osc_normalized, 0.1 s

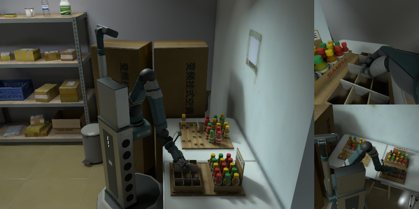R 67 -532 79, 44 -51 -74, -65 -75 12, 0, tips 16 41 124, 21 54 125, 4 54 125. Base. Camera -866 -1482 1063, 55 73 -41, 79 -61 -2

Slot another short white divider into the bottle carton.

[-0.002, 0.002, -0.012, 0.007, 0.002, -0.008, 1.00, 0.000, 0.000, 0.000, 0.000, 0.000, 0.000, 0.000, 0.000, 0.000, 0.000, 0.000, 0.000]
